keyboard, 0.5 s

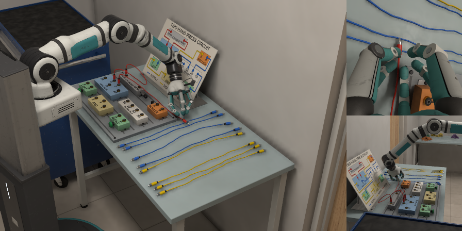R 43 1301 1987, 16 76 -64, -98 20 0, 28, tips 0 -23 147, 22 -7 146, 13 18 147, -13 18 146, -22 -7 147. Base. Camera 1346, 0 55 83, 100 0 0

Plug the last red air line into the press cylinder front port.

> d3 f22 s13 ring 0 1 1
